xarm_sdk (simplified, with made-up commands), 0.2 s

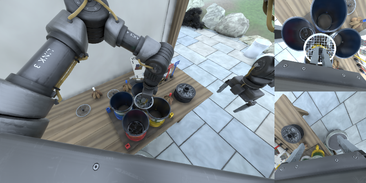R 461 -409 316, 0 0 -100, -94 -34 0, 110. L 440 17 269, 1 16 -99, 100 -9 -1, 13. Base. Camera 124 11 751, 60 9 -80, 14 -99 0
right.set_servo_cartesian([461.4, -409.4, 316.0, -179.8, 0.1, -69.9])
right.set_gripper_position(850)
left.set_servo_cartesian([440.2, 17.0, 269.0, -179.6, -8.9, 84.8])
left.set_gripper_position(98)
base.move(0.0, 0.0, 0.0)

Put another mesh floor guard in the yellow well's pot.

right.set_servo_cartesian([461.4, -409.7, 315.9, -179.8, 0.2, -69.9])
left.set_servo_cartesian([443.0, -37.3, 261.8, -180.1, -9.1, 81.4])
left.set_gripper_position(0)
base.move(-0.2, 0.0, 0.0)
